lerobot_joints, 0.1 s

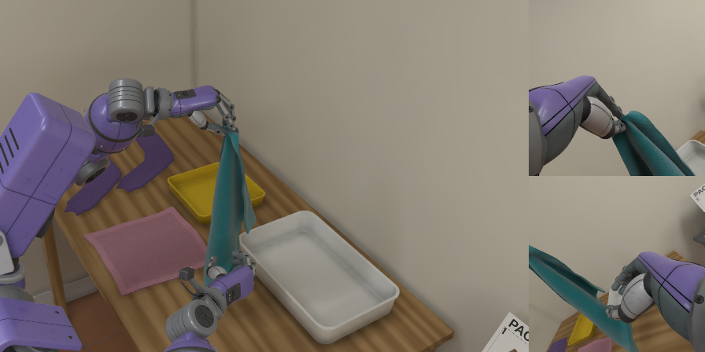R joints 81 71 -50 136 36 -35 130, 503 -97 1130, 30 92 -26, 95 -31 0, 28, tips 15 26 124, 21 68 125, 4 68 125, -12 69 122. L joints 116 26 -37 104 39 -87 36, 602 70 1326, 62 -16 -77, -74 20 -64, 1, tips 15 -38 124, 22 -54 126, 1 -53 127, -12 -48 122. Torso joints 409. Base. Camera -17 -947 2022, 48 67 -57, 83 -55 5
{"right_j1.pos": 80.7, "right_j2.pos": 70.6, "right_j3.pos": -49.8, "right_j4.pos": 136.1, "right_j5.pos": 35.6, "right_j6.pos": -35.4, "right_j7.pos": 130.4, "right_grip.pos": 29, "right_thumb_x.pos": 15.1, "right_thumb_y.pos": 25.5, "right_thumb_z.pos": 124.0, "right_index_x.pos": 20.9, "right_index_y.pos": 67.8, "right_index_z.pos": 125.0, "right_middle_x.pos": 4.1, "right_middle_y.pos": 68.3, "right_middle_z.pos": 124.8, "right_ring_x.pos": -12.4, "right_ring_y.pos": 69.1, "right_ring_z.pos": 121.7, "left_j1.pos": 115.6, "left_j2.pos": 25.7, "left_j3.pos": -37.3, "left_j4.pos": 103.9, "left_j5.pos": 38.5, "left_j6.pos": -86.9, "left_j7.pos": 36.3, "left_grip.pos": 1, "left_thumb_x.pos": 15.4, "left_thumb_y.pos": -37.5, "left_thumb_z.pos": 124.4, "left_index_x.pos": 21.9, "left_index_y.pos": -53.6, "left_index_z.pos": 126.5, "left_middle_x.pos": 0.6, "left_middle_y.pos": -53.3, "left_middle_z.pos": 126.6, "left_ring_x.pos": -12.5, "left_ring_y.pos": -47.6, "left_ring_z.pos": 122.1, "t1.pos": 408.8, "forward.pos": 0.0, "left.pos": 0.0, "turn_left.pos": 0.0}

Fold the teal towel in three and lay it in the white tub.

{"right_j1.pos": 80.7, "right_j2.pos": 70.6, "right_j3.pos": -49.8, "right_j4.pos": 136.1, "right_j5.pos": 35.6, "right_j6.pos": -35.4, "right_j7.pos": 130.5, "right_grip.pos": 29, "right_thumb_x.pos": 15.2, "right_thumb_y.pos": 25.2, "right_thumb_z.pos": 124.0, "right_index_x.pos": 20.9, "right_index_y.pos": 68.0, "right_index_z.pos": 125.1, "right_middle_x.pos": 4.1, "right_middle_y.pos": 67.6, "right_middle_z.pos": 124.9, "right_ring_x.pos": -12.4, "right_ring_y.pos": 69.4, "right_ring_z.pos": 121.7, "left_j1.pos": 115.6, "left_j2.pos": 25.7, "left_j3.pos": -37.3, "left_j4.pos": 103.9, "left_j5.pos": 38.5, "left_j6.pos": -86.9, "left_j7.pos": 36.3, "left_grip.pos": 0, "left_thumb_x.pos": 20.3, "left_thumb_y.pos": -77.3, "left_thumb_z.pos": 102.4, "left_index_x.pos": 18.4, "left_index_y.pos": -28.2, "left_index_z.pos": 114.0, "left_middle_x.pos": 5.2, "left_middle_y.pos": -38.8, "left_middle_z.pos": 118.6, "left_ring_x.pos": -12.4, "left_ring_y.pos": -47.2, "left_ring_z.pos": 121.9, "t1.pos": 408.8, "forward.pos": 0.0, "left.pos": 0.0, "turn_left.pos": 0.0}
